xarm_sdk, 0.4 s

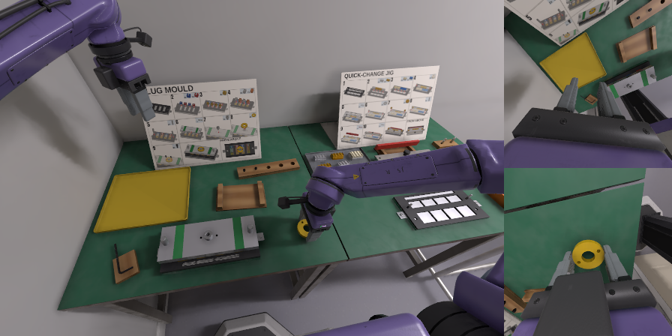R 368 -222 29, 0 0 -100, -100 1 0, 57. L 600 180 321, 0 0 -100, -65 -76 0, 38. Base. Camera 129 -13 597, 66 -11 -74, -17 -99 0
right.set_servo_cartesian([367.9, -222.3, 29.3, -180.0, 0.2, -90.7])
right.set_gripper_position(513)
left.set_servo_cartesian([599.7, 180.1, 320.9, -180.0, -0.3, -40.5])
left.set_gripper_position(340)
base.move(0.0, 0.0, 0.0)

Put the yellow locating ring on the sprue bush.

right.set_servo_cartesian([368.5, -195.6, 108.4, -179.9, -0.2, -84.8])
right.set_gripper_position(422)
left.set_servo_cartesian([599.0, 180.4, 321.3, -180.0, -0.3, -40.5])
